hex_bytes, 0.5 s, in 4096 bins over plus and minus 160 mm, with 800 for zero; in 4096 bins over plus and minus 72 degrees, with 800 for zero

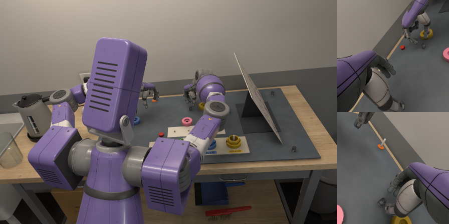R 25 787 1129, 0 100 0, -53 0 85, 24, tips 15 27 124, 24 66 126, 7 66 125, -10 40 66. L -179 730 1086, 0 100 1, -57 1 -82, 62, tips 15 -8 124, 24 -85 126, 7 -86 125, -10 -40 66. Base. Camera 855, -7 59 80, 99 12 0

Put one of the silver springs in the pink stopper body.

85C7EA9348017FE7F3D048018248018007BF8008007C27F78008008008008008008008008005AC800800800800800800800800800800800800800800800
